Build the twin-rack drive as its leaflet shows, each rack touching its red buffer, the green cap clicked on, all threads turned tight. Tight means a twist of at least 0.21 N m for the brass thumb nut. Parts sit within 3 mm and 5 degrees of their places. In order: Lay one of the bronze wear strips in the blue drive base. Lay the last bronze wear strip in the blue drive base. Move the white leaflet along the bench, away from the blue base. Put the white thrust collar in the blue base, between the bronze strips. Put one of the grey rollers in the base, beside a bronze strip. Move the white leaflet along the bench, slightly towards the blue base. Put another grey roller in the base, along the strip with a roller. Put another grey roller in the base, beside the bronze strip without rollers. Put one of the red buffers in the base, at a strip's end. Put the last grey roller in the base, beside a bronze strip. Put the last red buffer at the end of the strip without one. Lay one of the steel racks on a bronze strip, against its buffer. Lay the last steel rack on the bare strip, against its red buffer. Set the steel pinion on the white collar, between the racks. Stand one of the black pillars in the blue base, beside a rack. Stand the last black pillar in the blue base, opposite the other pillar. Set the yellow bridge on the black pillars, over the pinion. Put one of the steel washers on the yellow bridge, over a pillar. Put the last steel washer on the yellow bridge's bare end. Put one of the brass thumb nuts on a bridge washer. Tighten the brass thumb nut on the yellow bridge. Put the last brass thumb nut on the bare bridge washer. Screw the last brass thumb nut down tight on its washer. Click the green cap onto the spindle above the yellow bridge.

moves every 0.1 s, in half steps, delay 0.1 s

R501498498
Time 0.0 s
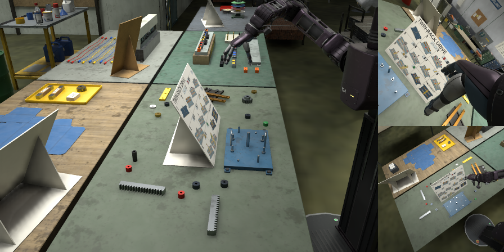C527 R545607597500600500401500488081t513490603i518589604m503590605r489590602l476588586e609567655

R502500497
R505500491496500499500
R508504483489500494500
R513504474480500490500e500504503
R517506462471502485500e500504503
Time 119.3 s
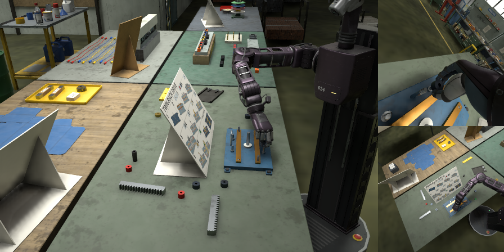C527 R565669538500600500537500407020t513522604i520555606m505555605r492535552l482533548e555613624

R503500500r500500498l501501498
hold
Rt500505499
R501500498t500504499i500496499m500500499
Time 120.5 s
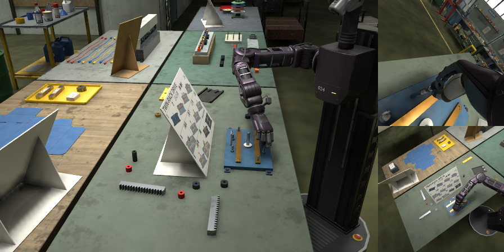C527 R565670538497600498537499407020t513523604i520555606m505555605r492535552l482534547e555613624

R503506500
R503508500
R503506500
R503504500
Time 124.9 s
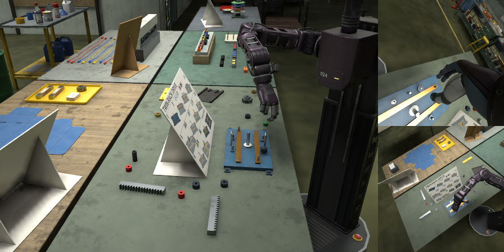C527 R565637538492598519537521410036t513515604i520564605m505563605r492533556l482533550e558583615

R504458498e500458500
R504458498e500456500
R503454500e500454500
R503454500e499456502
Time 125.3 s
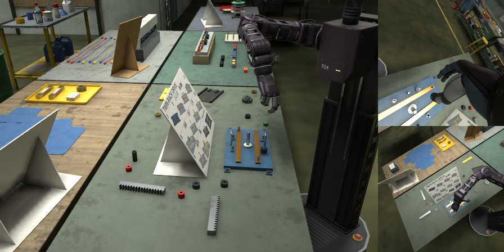C527 R565630538492598519537521410036t513515604i520564605m505563605r492533556l482533550e558577615

R504454501e499454502
R504452501e500452500
R503452500e500452500
R504452498e500454500
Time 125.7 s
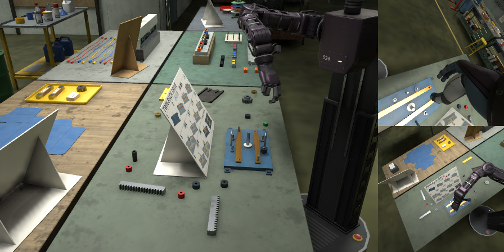C527 R565619538492598519537521410036t513515604i520564605m505563605r492533556l482533550e558565615

R504452498e500452500
R504448498e500450500
R503448500e500450500
R503450500e499452502
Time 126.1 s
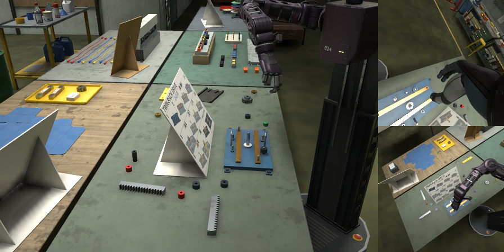C527 R565610538492598519537521409036t513515604i520564605m505563605r492533556l482533550e558558615

R504452501e499452502
R506448499e500450500
R504450498e500450500
R503448500e500450500
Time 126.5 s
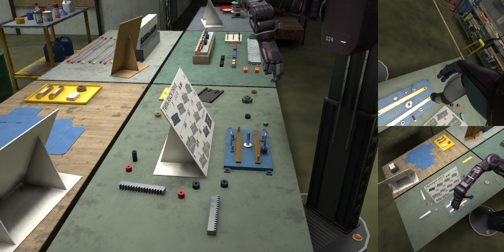C527 R565599538492598519537521409036t513515604i520564605m505563605r492533556l482533550e558546615

R503450500e500450500
R503452500e500452500
R504458498e500454500
R504468498e500460500
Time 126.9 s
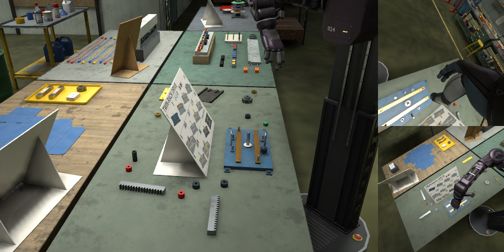C527 R565590538492598519537521409036t513515604i520564605m505563605r492533556l482533550e558536615

R506476499e500472500
R504486501e499486502
hold
hold
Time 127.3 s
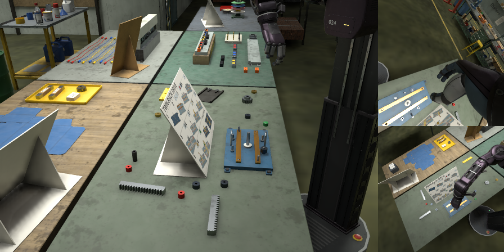C527 R565587538492598519537521410036t513515604i520564605m505563605r492533556l482533550e558533615

hold
hold
B500501499
B505507494
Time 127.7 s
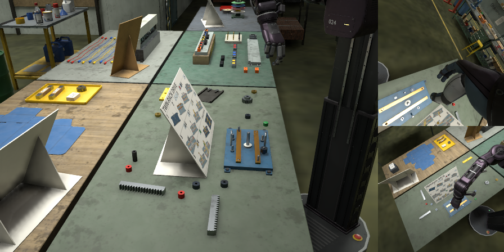C527 R565587538492598519537521409036t513515604i520564605m505563605r492533556l482533550e558532615

R504498498 B515518484
B525529474
B531536468
B531536468
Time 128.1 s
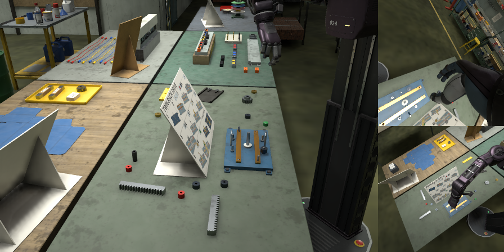C527 R561587534493598519532521407036t513515604i520564605m505563605r492533556l482533550e558532611

B525530474
B515518484
B507509492
B509513488
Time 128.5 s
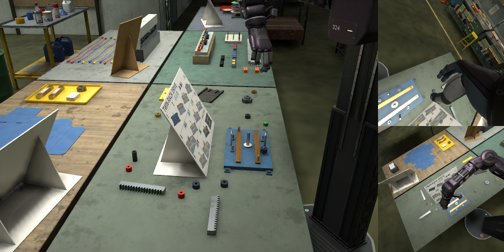C527 R553587524495598521526521406036t513515604i520564605m505563605r492533556l482533550e555532604

B517525478
B525536469
B527540467
B524537471
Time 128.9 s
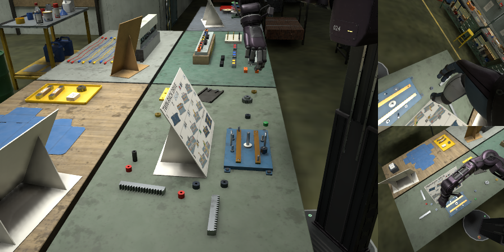C527 R546587518496598521518521404036t513515604i520564605m505563605r492533556l482533550e555532595

B516525480
B508512489
B506510491
B511522483
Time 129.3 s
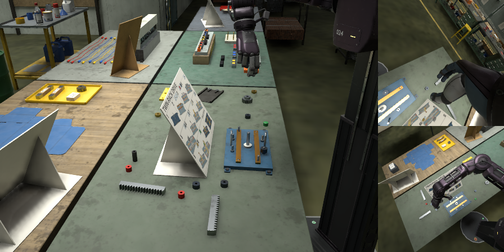C527 R542587515497598521514521403036t513515604i520564605m505563605r492533556l482533550e554532592

B518536473
B522543467
B521542469
B517534475
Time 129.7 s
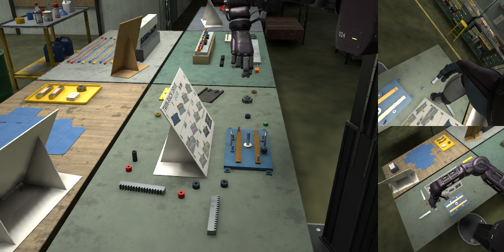C527 R536587504499598522506522403036t513515604i520564605m505563605r492533556l482533550e554532582

B509519485
B504510491
B506516488
B511531478
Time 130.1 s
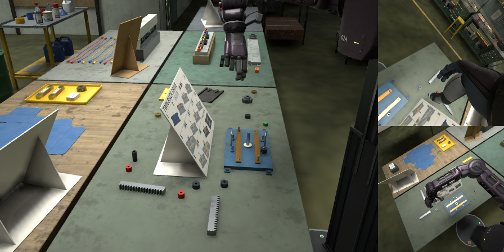C527 R533586506500598520501520402036t513515604i520564605m505563605r492533556l482533550e554532579

B516543470
B517546468
B515541472
B510528480
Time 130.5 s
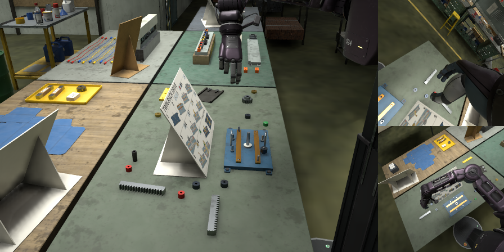C527 R528587494501598522494522403036t513515604i520564605m505563605r492533556l482533550e555532570

B505512491
hold
hold
hold
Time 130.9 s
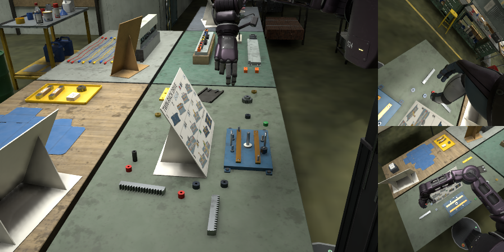C527 R526587496502598521491521403036t513515604i520564605m505563605r492533556l482533550e555532567

hold
hold
hold
hold
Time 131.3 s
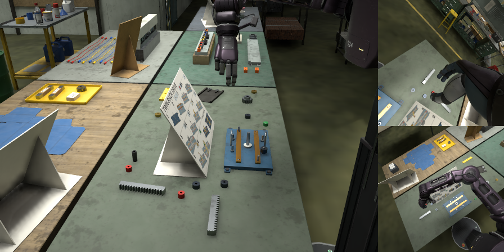C527 R526587494502598521492521403036t513515604i520564605m505563605r492533556l482533550e555532567

hold
hold
hold
R498502503500506500500
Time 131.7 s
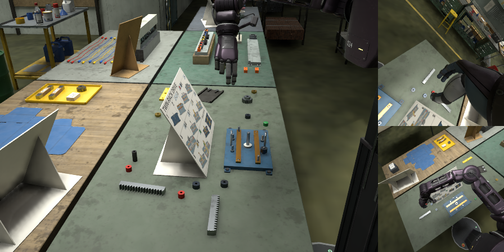C527 R526587495502598521492521403036t513515604i520564605m505563605r492533556l482533550e555532567

R493504515500514500500
R482508536500526500500
R474512553500538500500
R460520573500552500500
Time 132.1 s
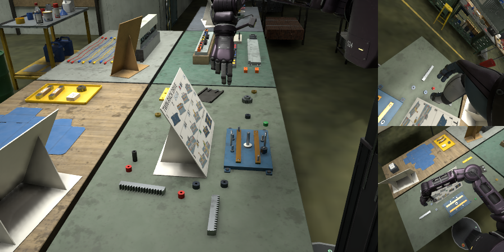C527 R522589501505598520476521405036t513515604i520564605m505563605r492533556l482533550e556532572

R455524587500562500500e515494552
R450526593500568500500e518492552
R449524597502570501500
R446526598502572501500
